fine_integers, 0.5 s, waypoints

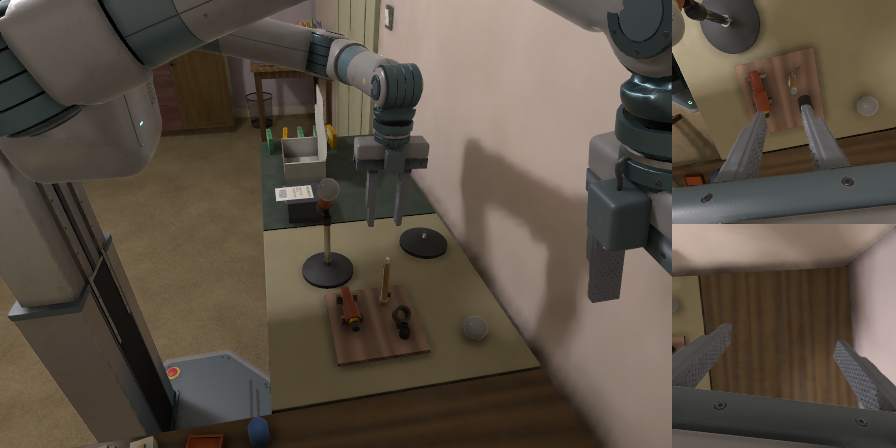R 601 -576 1231, 27 -10 -96, -24 -97 3, 128. L 542 -99 1040, -3 -4 -100, 99 -11 -2, 44. Base. Camera 320 -722 1494, 16 80 -58, 98 -20 0
60124,-57630,123066,30229,-3632,4360,12800,54189,-9875,104024,23231,20903,-749,4400,0,0,0

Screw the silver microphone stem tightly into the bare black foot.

60127,-57608,123071,30223,-3627,4352,12800,55838,-9921,91790,22891,21511,-35,4399,-2,-6,-4
